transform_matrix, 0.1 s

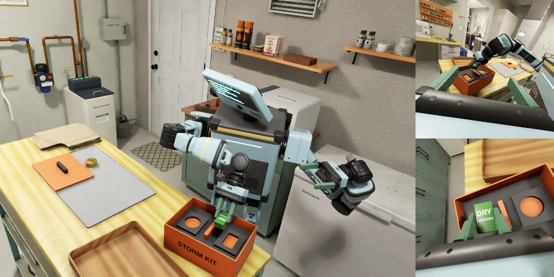R 523 5 1166, 58 -10 -81, -33 -93 -12, 39. L 339 287 1304, 41 -91 -8, -91 -42 4, 110. Base. Camera 1329 104 1890, -87 -20 -45, -27 96 9
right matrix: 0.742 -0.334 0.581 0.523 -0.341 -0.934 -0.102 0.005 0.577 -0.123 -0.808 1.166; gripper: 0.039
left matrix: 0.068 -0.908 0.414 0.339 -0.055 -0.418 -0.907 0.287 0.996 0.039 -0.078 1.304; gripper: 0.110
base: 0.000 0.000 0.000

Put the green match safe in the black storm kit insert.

right matrix: 0.761 -0.268 0.590 0.532 -0.293 -0.955 -0.055 0.039 0.578 -0.131 -0.805 1.147; gripper: 0.032
left matrix: 0.067 -0.908 0.414 0.339 -0.054 -0.418 -0.907 0.287 0.996 0.038 -0.077 1.304
